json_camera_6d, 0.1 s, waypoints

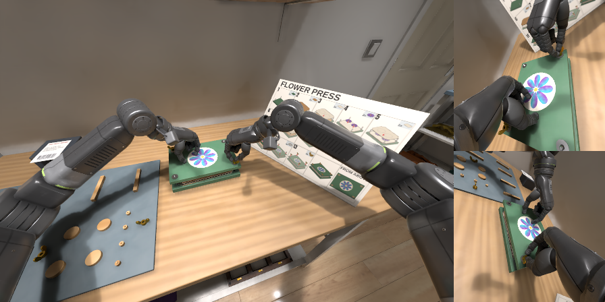R 26 28 517, -11 73 68, -92 -33 20, 0, tips 10 40 121, 17 56 124, 6 44 69, -10 41 61, -22 40 56. L -131 19 538, 1 75 66, -65 51 -57, 21, tips 15 -22 124, 15 -72 125, 6 -44 74, -10 -40 66, -21 -40 59. Base. Head 0 30. Camera 436, 0 -76 -65
{"right": {"position": [0.026, 0.028, 0.517], "rotation": [-0.364, 0.602, -0.711, -0.924, -0.327, 0.197], "gripper": 0.000, "thumb": [0.010, 0.040, 0.121], "index": [0.017, 0.056, 0.124], "middle": [0.006, 0.044, 0.069], "ring": [-0.010, 0.041, 0.061], "little": [-0.022, 0.040, 0.056]}, "left": {"position": [-0.131, 0.019, 0.538], "rotation": [0.762, 0.422, -0.491, -0.647, 0.510, -0.567], "gripper": 0.021, "thumb": [0.015, -0.022, 0.124], "index": [0.015, -0.072, 0.125], "middle": [0.006, -0.044, 0.074], "ring": [-0.010, -0.040, 0.066], "little": [-0.021, -0.040, 0.059]}, "base": [0.000, 0.000, 0.000], "head": [0.001, 0.517]}

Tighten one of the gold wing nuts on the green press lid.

{"right": {"position": [0.026, 0.031, 0.521], "rotation": [-0.645, 0.495, -0.582, -0.759, -0.508, 0.408], "gripper": 0.001, "thumb": [0.016, 0.048, 0.119], "index": [0.018, 0.047, 0.120], "middle": [0.006, 0.044, 0.066], "ring": [-0.011, 0.042, 0.058], "little": [-0.021, 0.040, 0.055]}, "left": {"position": [-0.131, 0.025, 0.543], "rotation": [0.760, 0.423, -0.493, -0.650, 0.509, -0.565], "gripper": 0.024, "thumb": [0.014, -0.020, 0.125], "index": [0.015, -0.073, 0.125], "middle": [0.007, -0.044, 0.074], "ring": [-0.010, -0.040, 0.066], "little": [-0.021, -0.040, 0.059]}, "base": [0.000, 0.000, 0.000], "head": [-0.003, 0.517]}
